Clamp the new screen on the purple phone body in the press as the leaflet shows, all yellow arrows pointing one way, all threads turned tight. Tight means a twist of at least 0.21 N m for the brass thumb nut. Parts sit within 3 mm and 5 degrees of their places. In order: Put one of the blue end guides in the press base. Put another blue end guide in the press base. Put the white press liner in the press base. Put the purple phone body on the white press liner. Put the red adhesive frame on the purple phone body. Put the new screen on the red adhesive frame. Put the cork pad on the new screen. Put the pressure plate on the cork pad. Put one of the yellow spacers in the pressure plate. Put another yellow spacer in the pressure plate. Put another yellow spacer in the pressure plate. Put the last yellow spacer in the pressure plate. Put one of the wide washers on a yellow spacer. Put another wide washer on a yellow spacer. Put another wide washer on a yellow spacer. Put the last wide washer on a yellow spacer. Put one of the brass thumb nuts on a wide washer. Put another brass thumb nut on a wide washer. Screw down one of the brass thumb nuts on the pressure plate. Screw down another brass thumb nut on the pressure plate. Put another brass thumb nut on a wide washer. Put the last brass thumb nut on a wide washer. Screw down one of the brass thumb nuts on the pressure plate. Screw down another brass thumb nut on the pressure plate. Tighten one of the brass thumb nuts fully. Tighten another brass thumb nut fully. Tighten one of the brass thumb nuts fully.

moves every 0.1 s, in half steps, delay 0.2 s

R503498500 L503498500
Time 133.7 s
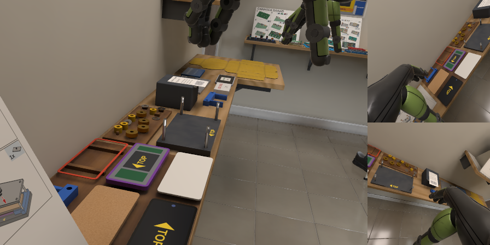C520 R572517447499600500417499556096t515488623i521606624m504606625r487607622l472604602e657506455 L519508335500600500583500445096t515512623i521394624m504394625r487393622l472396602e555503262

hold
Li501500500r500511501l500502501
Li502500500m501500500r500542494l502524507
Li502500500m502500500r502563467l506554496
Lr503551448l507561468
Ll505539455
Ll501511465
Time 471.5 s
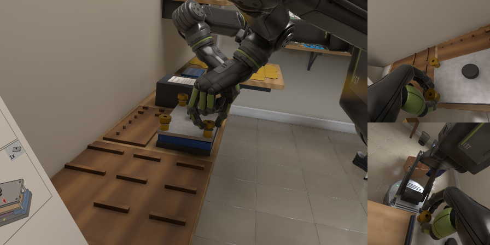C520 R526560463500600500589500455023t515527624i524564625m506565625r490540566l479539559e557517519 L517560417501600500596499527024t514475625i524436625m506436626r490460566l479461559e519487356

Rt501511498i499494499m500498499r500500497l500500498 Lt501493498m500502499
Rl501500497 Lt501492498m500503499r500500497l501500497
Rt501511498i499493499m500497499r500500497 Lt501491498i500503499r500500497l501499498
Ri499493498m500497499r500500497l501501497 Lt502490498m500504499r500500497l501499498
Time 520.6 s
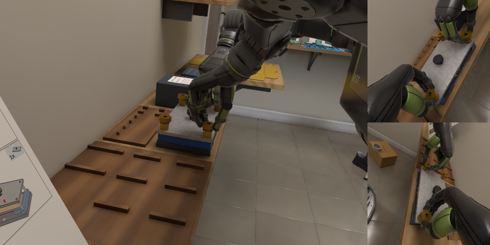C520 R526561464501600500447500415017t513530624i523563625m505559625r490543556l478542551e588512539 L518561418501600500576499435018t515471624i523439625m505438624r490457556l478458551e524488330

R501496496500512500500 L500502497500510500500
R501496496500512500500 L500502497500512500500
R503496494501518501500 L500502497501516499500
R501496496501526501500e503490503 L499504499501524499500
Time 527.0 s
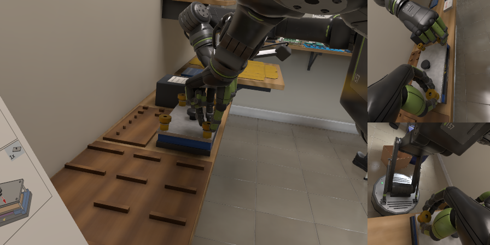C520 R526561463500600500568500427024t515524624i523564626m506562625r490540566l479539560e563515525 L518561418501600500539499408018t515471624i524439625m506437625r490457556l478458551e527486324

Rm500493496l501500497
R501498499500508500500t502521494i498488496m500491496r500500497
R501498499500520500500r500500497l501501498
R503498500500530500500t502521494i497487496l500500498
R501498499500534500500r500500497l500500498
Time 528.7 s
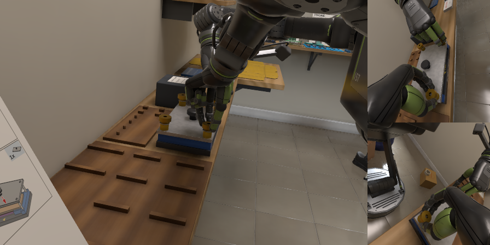C520 R526561463500600500526500403017t510529623i525560625m506560624r490542556l478542551e574515532 L518561418501600500539499408018t515471624i523439625m506437625r490457556l478458551e527486324

hold
Rt515529489r500501500
hold
hold
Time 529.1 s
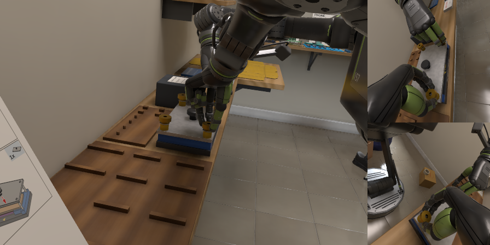C520 R526561463501600500525500403017t511529623i525561625m506560624r490542556l478542551e574515532 L518561418501600500539499408018t515471624i524439625m506437625r490457556l478458551e527486324

R503498500500518500500t515530488i496482493 Lt504472489i498513495m500513494
R503498500500532500500 Lt503478493i498510497m500510496
R503498500500524500500
hold
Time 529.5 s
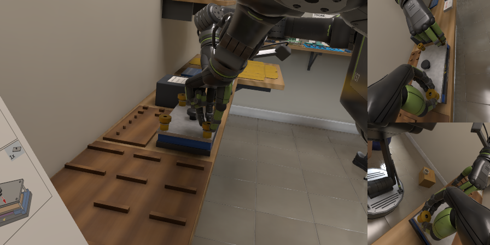C520 R526561463501600500520500402017t512529624i525561625m506560624r490543556l478542551e575515533 L518561418501600500539499408018t515471624i524439625m506437625r490457556l478458551e527486324

hold
R503498500501516501500t515530488i496481492m499489495
R501498499501528501500
R501498499500522500500
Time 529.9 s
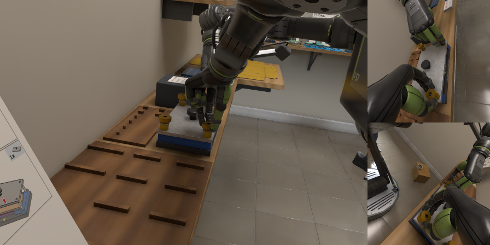C520 R526561463501600499510499401017t512529624i525561626m506560624r490543556l478542551e577515534 L518561418501600500539499408019t515472624i523438625m507437625r490457556l478458551e527486324

hold
R504498499
Rt515531487i495480492m500491496
R504498499500504500500
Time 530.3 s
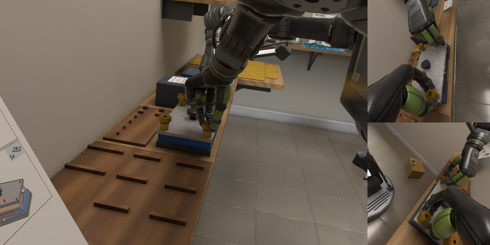C520 R526561463500600499497499400017t513528624i525561626m506559624r490543556l478542551e580515536 L518561418501600500539499408019t515472624i523439625m507437625r490457556l478458551e527486324

R503498500500516500500
R503498500501528499500
R504498499501522499500
hold
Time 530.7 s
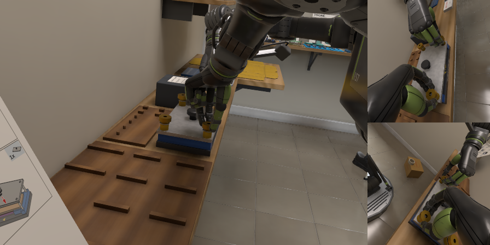C520 R526561463500600499492499400017t514528624i523562626m506559624r490543556l478542551e581515536 L518561418501600500539499408019t515472624i523439625m507437625r490457556l478458551e527486324

hold
R503498497500504500500t512524492i498485494m499493497
R503498497501508501500t504508498i499495498m500497499
R504498499501514501500t500499500i500501500m500501500
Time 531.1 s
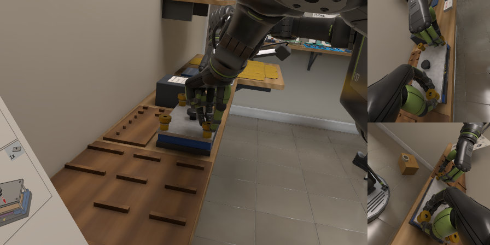C520 R526561463501600500484500401018t514528624i523562626m506560624r490543556l478542551e582514537 L518561418501600500539499408019t515472624i523439625m507437625r490457556l478458551e527486324

R503498500500516500500t501497500i500503500m500503500e511492505
R503498500500520500500t502495500i500505500m500505500
R501500499500522500500t503492500i500511500m500511500r500498503l501498502
R501500499500522500500t502494500i501509499r500497504l500499503
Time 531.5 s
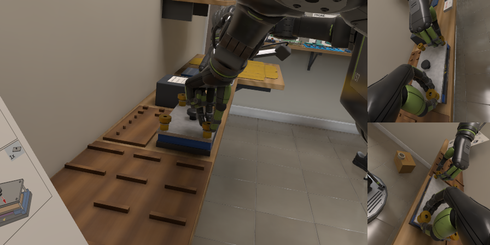C520 R526561463500600500476500403022t512526624i523563626m506562625r490543556l478542551e584514538 L518561418501600500539499408019t515471624i523438625m507437625r490457556l478458551e527486324

R501498499500518500500t501499500i501505499r500499505l501498506 Lt503475491i498511496m499512495
R501496499500514500500i501500500m500501501r500499503 Lt502478493i499509497m499510496
R501498499500512500500t500502500r500500502l500500503
Rr500500502l500500502
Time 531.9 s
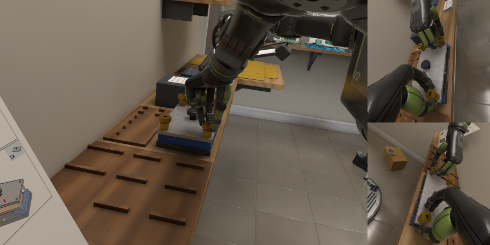C520 R526561463501600499461500408038t515519624i523573625m506572625r490541560l478540555e586513539 L518561418501600500539499408019t515471624i523439625m507437625r490457556l478458551e527486324

Rr500500502l500500502
Rr500500502
Rr500500502
Rr500500502 Lt502480493
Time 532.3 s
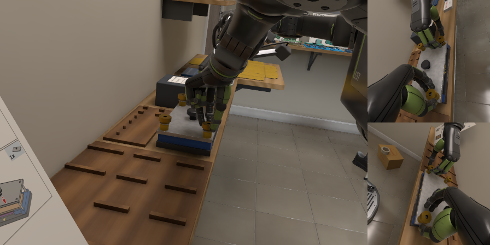C520 R526561463501600499457500410036t515521624i524572626m506572626r490541564l478539559e587513539 L518561418501600500539499408019t515471624i524439625m506437625r490457556l478458551e527486324

L501500499500502500500t502482495i498507498m500508497
Rr500500501 L501500499500508500500t502484496i498506498
L501500499500524500500t502486496i499505498m500507497
L501500499500538500500t501485496i499506498
L501500499500548500500t501484495i499507498
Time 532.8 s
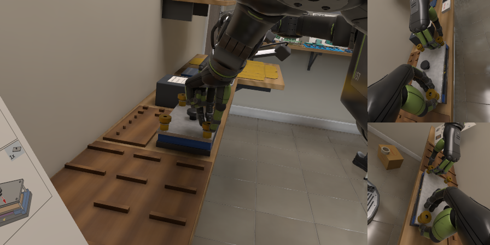C520 R526561463501600499457500410036t515521624i524572626m506572626r490540566l478539559e587513539 L518561418501600500535499406019t515472624i523438625m506437625r490457556l478458551e527486324

L503500500500552500500
L503500500501552501500
L503500500501554501500
L503500500500554500500
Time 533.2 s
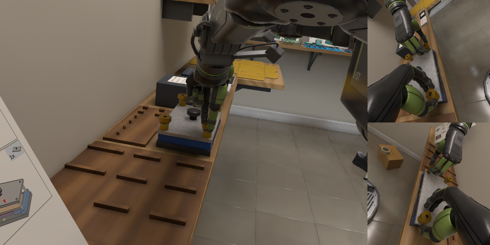C520 R526561463501600499457500410036t515521624i524572626m506572626r490540566l478540559e587513539 L518561418501600499500499400019t516472624i523438625m506438625r490457556l478458551e526489323

L503500500500554500500t499484496i499506498
L503500500500554500500
L503500500500554500500e485522530
Re501498501 L503500500500554500500
